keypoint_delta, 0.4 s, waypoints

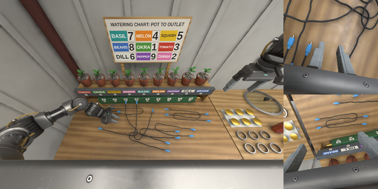R 467 341 302, 0 100 0, -100 0 0, 110. L -197 694 298, 49 87 5, 9 1 -100, 27. Base. Head 0 52. Camera 782, 0 79 62, 100 0 0

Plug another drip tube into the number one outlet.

R501500500 L483515527490501478506502478 B500500500
